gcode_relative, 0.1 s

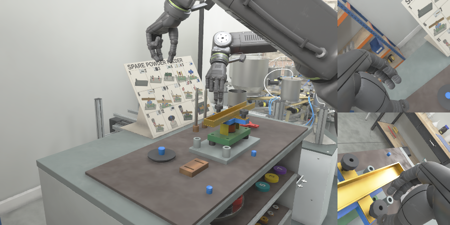R 520 -119 169, -3 6 -100, -43 90 6, 30, tips 13 18 105, 19 60 105, 5 61 106, -8 34 55, -18 33 49. L 534 138 321, 0 0 -100, -100 0 0, 25, tips 13 -21 105, 20 -58 105, 5 -58 105, -8 -34 56, -18 -33 50. Base. Camera 29 688 397, 64 -71 -29, -75 -67 0

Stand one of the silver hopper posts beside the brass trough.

T1 G91 G1 X-0.4 Y-1.2 Z1.4
T2 G91 G1 X0.0 Y0.0 Z0.0 A0.0 B0.0 C0.0 S25.1
